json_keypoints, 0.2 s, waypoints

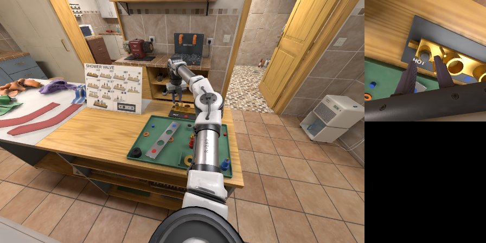R 891 222 958, 1 0 -100, 60 -80 1, 32. Base. Camera 251 21 1381, 72 19 -67, 25 -97 0
{"arm": {"points": [889.7, 222.2, 1078.1, 875.6, 242.7, 957.8, 906.9, 201.4, 958.3]}, "base": [0.0, 0.0, 0.000]}

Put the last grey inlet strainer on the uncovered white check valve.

{"arm": {"points": [856.0, 192.8, 1098.1, 841.9, 213.3, 977.9, 873.2, 172.0, 978.3]}, "base": [-0.1, 0.0, 0.000]}
